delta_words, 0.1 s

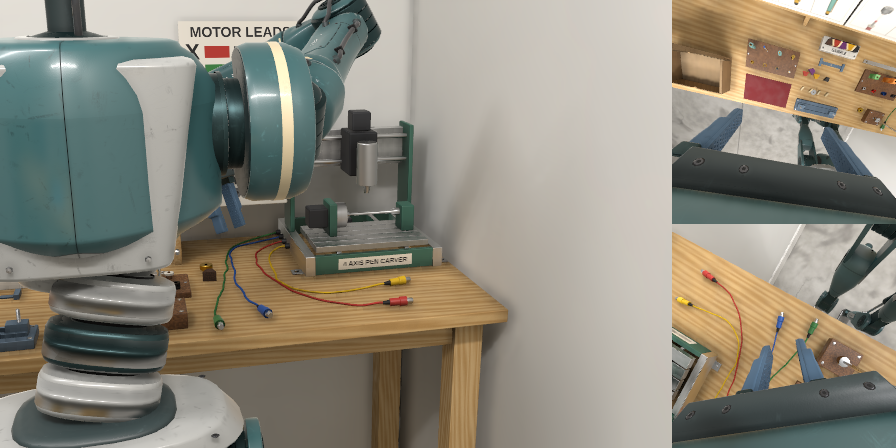R -175 345 1202, 33 92 -21, -55 1 -83, 33. L -759 93 1082, 0 100 0, 97 0 26, 110. Base. Camera 499, 0 28 96, 100 -1 0

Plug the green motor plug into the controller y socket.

R left 3 down 17 near 8 tipnear 1 cw 9 tipright 1 L right 0 B500500500
